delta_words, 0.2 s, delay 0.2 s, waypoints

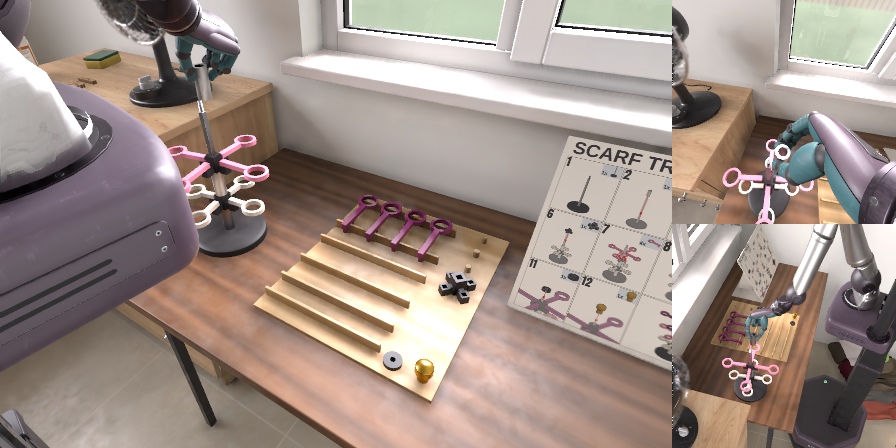R -230 206 688, -38 86 35, 67 0 74, 16, tips 16 30 125, 24 59 126, 7 62 125, -10 43 56, -22 42 51. Base. Camera 563, -2 61 79, 100 3 0

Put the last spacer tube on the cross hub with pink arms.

R left 20 down 10 away 15 tipnear 2 tipright 3 close 14t500513497i499495498m500493498r500500500l500500500 B500500500
